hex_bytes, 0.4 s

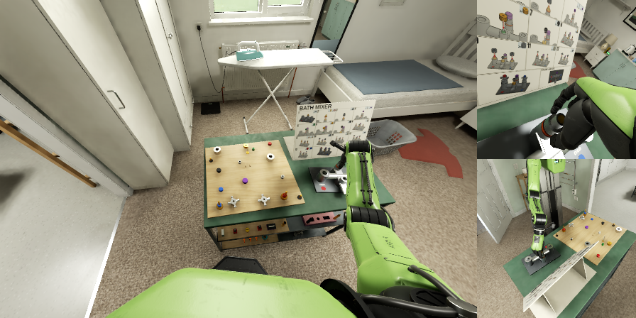R 508 639 458, 0 100 0, 78 0 62, 18, tips 6 25 125, 24 71 125, 6 44 70, -10 42 62. Base. Camera 734, 0 80 60, 100 0 0

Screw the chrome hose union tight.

800800800800800800FFF8538C87F67D77377DD800800800800800800800800800
